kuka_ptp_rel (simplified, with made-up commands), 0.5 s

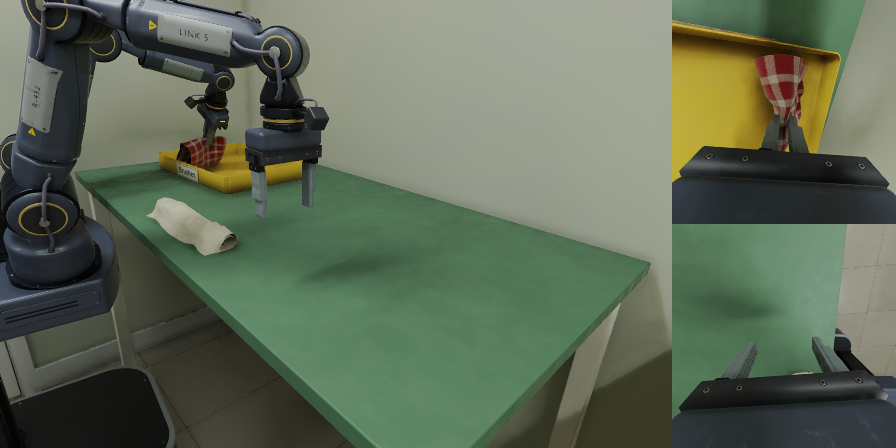R joints 1 15 -43 75 -4 80 -138, 381 -520 132, 0 0 -100, -99 -11 0, 80. L joints -39 43 -45 72 -20 81 16, 526 257 109, -8 48 -88, -15 86 48, 12. Torso joints 413. Base. Camera 77 -1072 340, 55 75 -36, 81 -58 3

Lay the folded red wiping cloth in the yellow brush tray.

L: PTP_REL {A1 -2.46, A2 10.74, A3 3.31, A4 -4.11, A5 2.78, A6 1.17, A7 8.26}
L: GRIP(0.8)
